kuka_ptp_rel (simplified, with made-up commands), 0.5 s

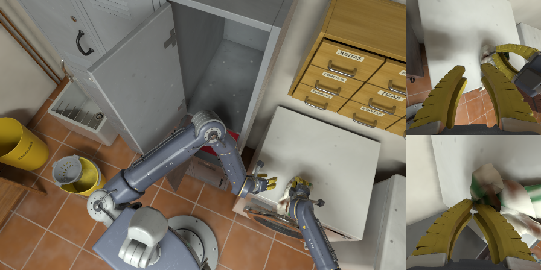R joints 57 60 -75 114 -160 58 129, 648 -307 933, 69 20 -70, -69 -12 -71, 2. L joints 112 -16 -138 107 45 -56 -164, 561 -190 962, 62 -38 -69, 9 -84 54, 32. Camera 131 -128 2229, 31 25 -92, 60 -80 -1

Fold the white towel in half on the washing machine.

R: PTP_REL {A1 0.98, A2 -1.34, A3 -0.53, A4 -1.94, A5 0.71, A6 0.20, A7 -1.13}
R: GRIP(0.0)
L: GRIP(30.0)
